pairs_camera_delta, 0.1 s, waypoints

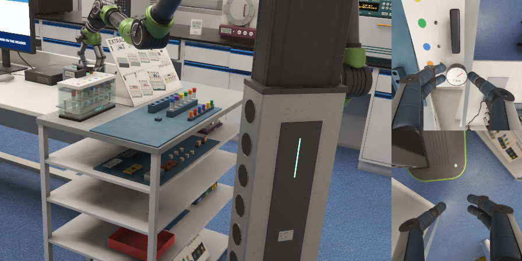R 362 195 1695, -6 94 33, -32 -33 89, 39, tips 0 -29 145, 12 28 147, -12 28 147. L -417 -258 1869, -6 94 33, -86 -22 46, 41, tips 0 30 145, 12 -28 147, -12 -28 147. Base. Camera 1435, 7 -94 -33

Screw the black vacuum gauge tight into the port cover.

R: position x=+0 y=+0 z=+0 rotation rx=+0.2 ry=-0.1 rz=+0.4 grip=+1 thumb thumb_x=+0 thumb_y=+0 thumb_z=+0 | L: position x=+0 y=+0 z=+0 rotation rx=+2.4 ry=-35.5 rz=-12.1 grip=+2 thumb thumb_x=+0 thumb_y=+1 thumb_z=+0 index index_x=+0 index_y=-1 index_z=+0 middle middle_x=+0 middle_y=-2 middle_z=+0 | base forward=+0 left=+1 turn_left=+0.0
